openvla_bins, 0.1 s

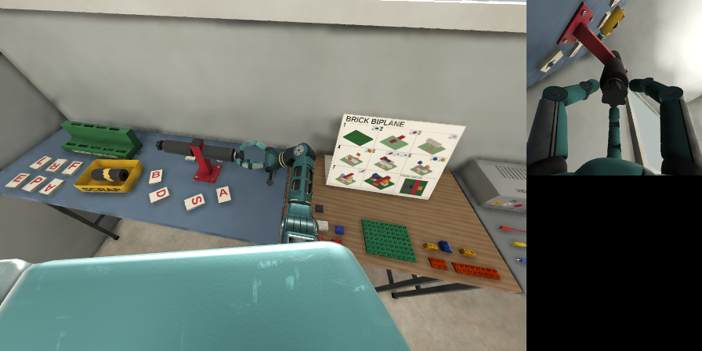R -81 -76 702, -98 -14 11, -5 -39 -92, 52, tips 0 -34 153, 30 17 152, -29 17 152. Base. Head 86 52. Camera 653, 0 -62 -79

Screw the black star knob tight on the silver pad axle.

128 128 128 172 135 123 89 128 128 128 128 128 128 128 128 128 128 128 128 128 128
